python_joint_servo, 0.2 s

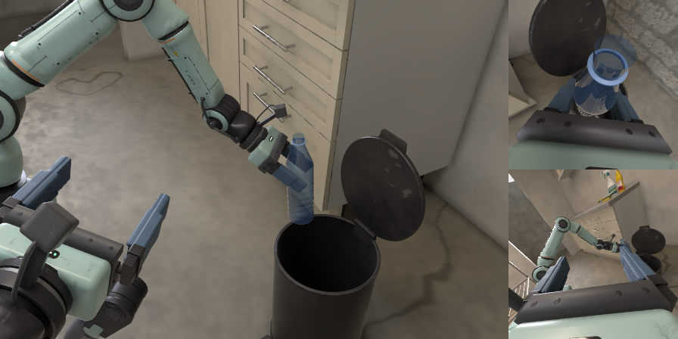R joints 10 14 7 88 62 92 79, 374 -79 858, -10 99 -7, 96 8 -28, 94. L joints 31 29 -1 105 134 32 13, 474 417 523, 82 2 -57, 3 -100 1, 63. Torso joints 17. Camera 615 -356 1155, -24 74 -62, 95 31 0
right.servo_j([0.179, 0.248, 0.120, 1.533, 1.078, 1.614, 1.385])
right.gripper.move(0.094)
left.servo_j([0.536, 0.498, -0.021, 1.834, 2.341, 0.556, 0.232])
left.gripper.move(0.063)
torso.move(0.017)

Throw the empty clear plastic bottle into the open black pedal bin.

left.servo_j([0.465, 0.649, -0.002, 1.640, 2.357, 0.492, 0.226])
left.gripper.move(0.061)
